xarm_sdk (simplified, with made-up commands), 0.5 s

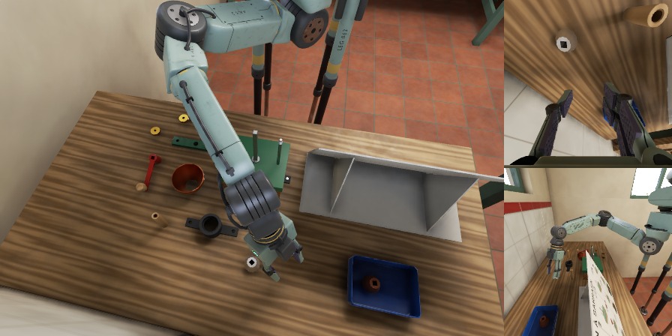R 831 48 98, 21 31 -93, -83 55 0, 52. Base. Camera 932 11 725, -45 -11 -89, -19 98 -2
arm.set_servo_cartesian([831.1, 48.2, 97.7, -179.7, 21.8, -123.5])
arm.set_gripper_position(368)
base.move(0.0, 0.0, 0.0)

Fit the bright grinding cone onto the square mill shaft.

arm.set_servo_cartesian([833.0, -23.1, 79.4, -179.9, 21.4, -135.5])
base.move(-0.1, -0.1, 0.0)
